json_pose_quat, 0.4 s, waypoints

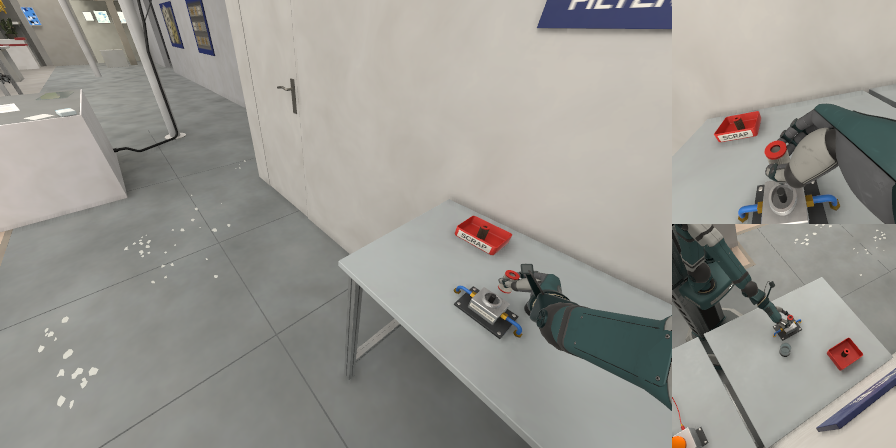R 594 50 134, 56 56 -62, 71 -70 1, 25, tips 15 27 124, 21 67 125, 4 67 125. Base. Camera 15 216 626, 69 39 -61, 49 -87 0
{"arm": {"position": [0.594, 0.050, 0.134], "rotation": [0.166, -0.830, -0.347, -0.405], "gripper": 0.025, "thumb": [0.015, 0.027, 0.124], "index": [0.021, 0.067, 0.125], "middle": [0.004, 0.067, 0.125]}, "base": [0.000, 0.000, 0.000]}

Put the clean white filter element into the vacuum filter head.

{"arm": {"position": [0.587, 0.064, 0.115], "rotation": [0.174, -0.825, -0.357, -0.402], "gripper": 0.010, "thumb": [0.016, 0.037, 0.122], "index": [0.021, 0.060, 0.124], "middle": [0.004, 0.062, 0.124]}}
